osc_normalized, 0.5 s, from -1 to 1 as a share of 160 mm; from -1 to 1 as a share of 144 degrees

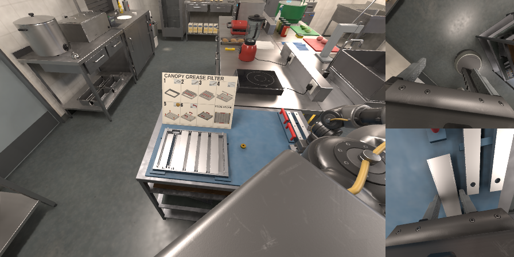R 137 -722 28, 0 0 -100, -62 -79 0, 45. L 418 475 326, 0 0 -100, 0 -100 0, 110. Base. Head -35 48. Camera 115 -46 701, 55 -38 -74, -57 -82 0

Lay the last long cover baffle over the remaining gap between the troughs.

[0.003, -0.002, 0.079, 0.000, 0.000, 0.000, 0.47, 0.000, 0.000, 0.000, 0.000, 0.000, 0.000, -1.00, 0.000, 0.000, 0.000, 0.000, 0.000]
